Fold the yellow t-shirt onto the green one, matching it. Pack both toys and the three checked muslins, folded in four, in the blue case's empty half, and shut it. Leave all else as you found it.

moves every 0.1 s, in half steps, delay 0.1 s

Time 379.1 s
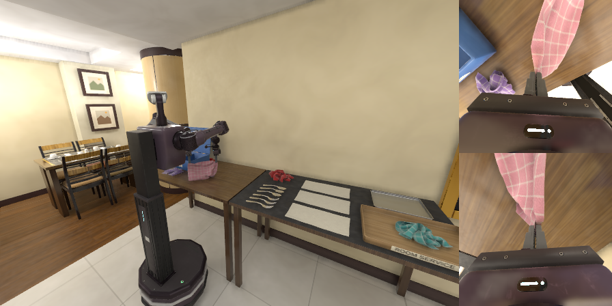C515 R462625643499600506488494599002e480536569 L400623637499600505528505404002e335522644

R500442516502500500500e477460505 L500436512
R500440516504500501500e477460503 L498438514502500500500
R498438514 L498436514
R496440514502500500500e475468503 L498436512504500503500
R496440516504500501500e471464504 L498436512e498468482
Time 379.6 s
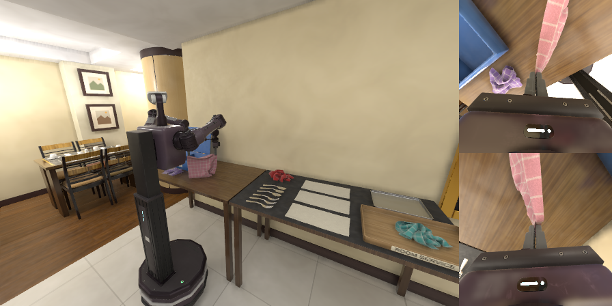C515 R461608648499600508489492599002e475525569 L399606641499600508528508404002e329514640

R500440514e471470504 L498438512504500501500e498458473
R500438514502502500500e471478508 L498438514e498460473
R498444514504502501500e469478506 L500440512502498500500e499464476
R497466508 L499464506e504478482
hold
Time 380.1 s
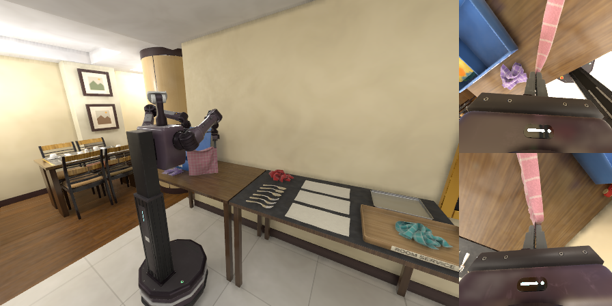C515 R461594652499599511489489599002e468517569 L399591645499599510528510405002e327505633

hold
hold
L501498496
hold
hold
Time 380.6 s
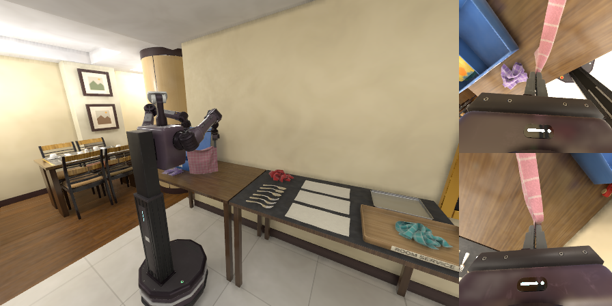C515 R461594652499599511489489599002e469517569 L399591645499599510528510405002e327505633

L501498496
hold
L501498496
L501498496
R501498496
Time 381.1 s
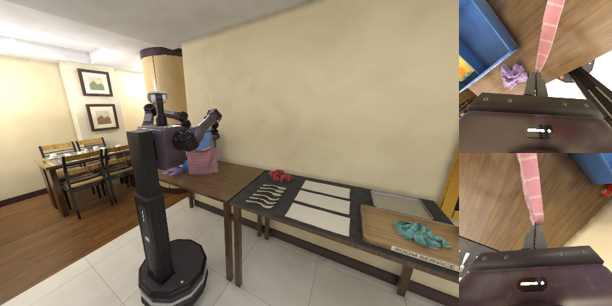C515 R461594652499599511489489599002e469517569 L399591645499599510528510405002e327505633

hold
hold
hold
hold
hold
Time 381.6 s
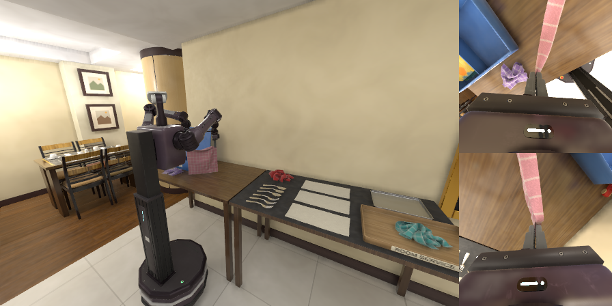C515 R461594652499599511489489599002e468517569 L399591645499599510528510405002e327505633

hold
hold
hold
hold
hold
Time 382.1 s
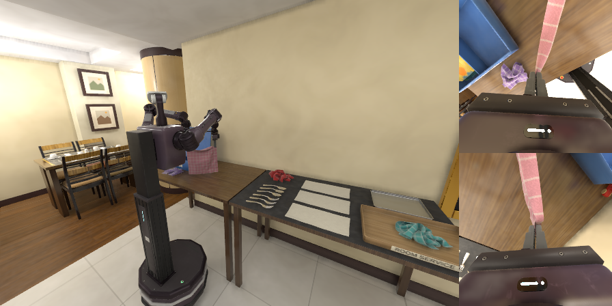C515 R461594652499599511489489599002e468517569 L399591645499599510528510405002e327505633

hold
hold
hold
hold
hold
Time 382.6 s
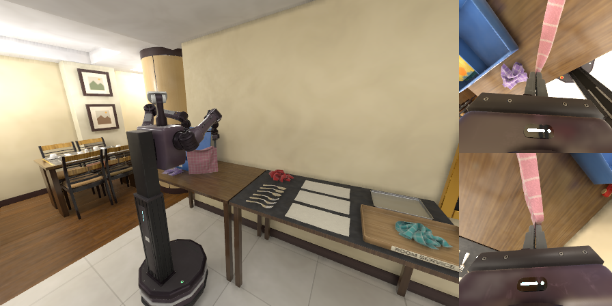C515 R461594652499599511489489599002e468517569 L399591645499599510528510405002e327505633

hold
hold
hold
R502514484 L502512486
R504528472498500500500 L504528474
R504532470 L504532468
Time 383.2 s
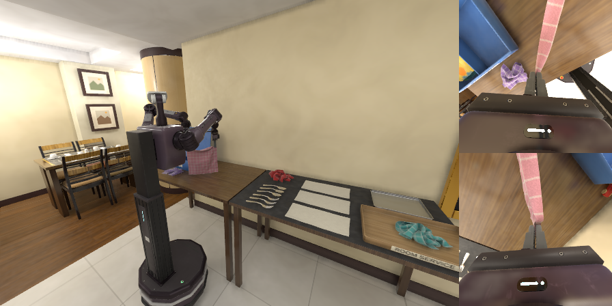C515 R461596651499599510489490599002e471518568 L399593643499599510529510405002e328506634

R504532470 L504532470498500500500
R504532470498500500500 L504532470
R504532470 L504532470
R503532466 L503532466498500500500
R503532462 L503532462
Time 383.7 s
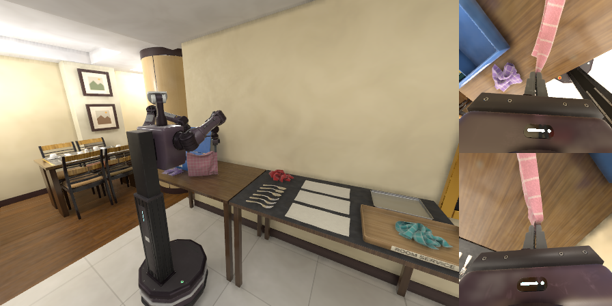C515 R462606643499600509489491599002e479521564 L400603636499600509528509405002e331509637

R506532458498500502500 L503532460
R506532458 L506530458e527504506
R505532460 L505530460498500500500e527506506
R503532460 L503532460e527510508
R503532460498500500500 L503532460
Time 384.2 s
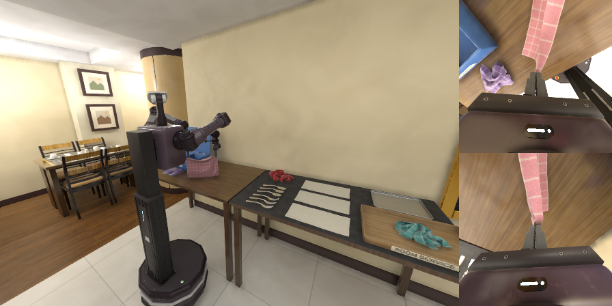C515 R463615633499600508489492599002e487525558 L401612625499600508528508404002e338511638

R503532460e516508486 L505532460498500498500
R503530460 L503532460
R503530460 L503532460
R503532460498500500500 L503532460
R505532460 L503532462498500500500
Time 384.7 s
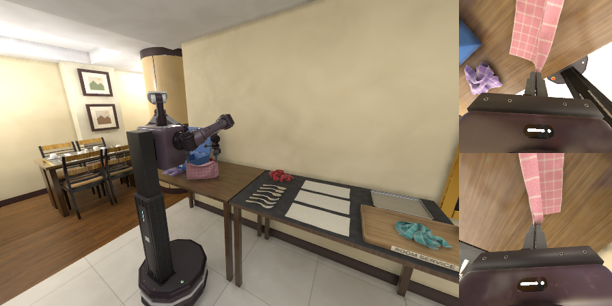C515 R464624622499600507489493599002e492528553 L403621615499600507528507404002e348515640

R505532460 L503532462
R503532460 L503532460
R503532460498500500500 L503532460
R503530464 L503528462498500500500e541516497
R501518478 L501516478
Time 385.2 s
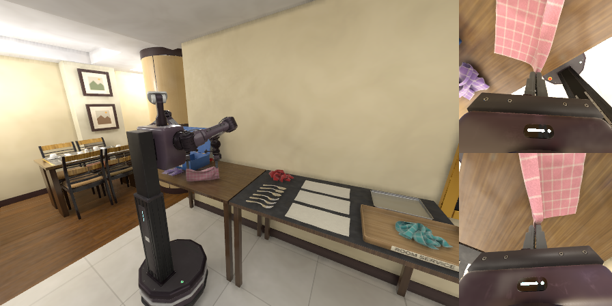C515 R466634612499600505489495599002e497532548 L404631604499600506528506404002e359520641

hold
hold
L498500500
L498500498
hold
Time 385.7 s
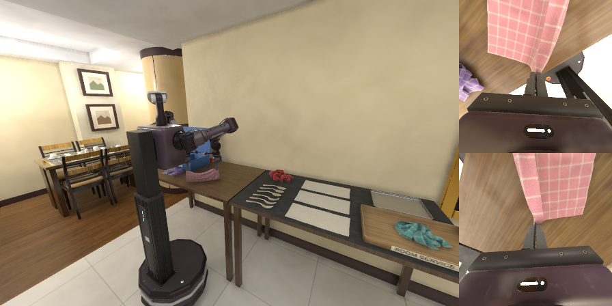C515 R466635610499600505489495599002e497532548 L404632603499600505528505404002e360521641

L498498500
R500498500 L498500502
hold
hold
hold
